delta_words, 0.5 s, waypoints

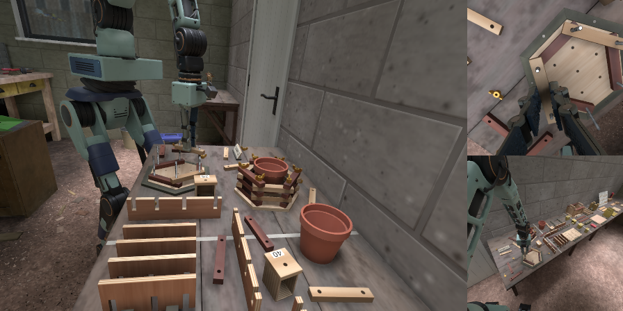R -116 247 668, 0 100 0, -37 0 -93, 16. Base. Camera 334, 3 38 92, 100 -8 0

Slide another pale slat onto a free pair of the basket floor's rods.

R down 34 tipaway 0 close 7 B500500500
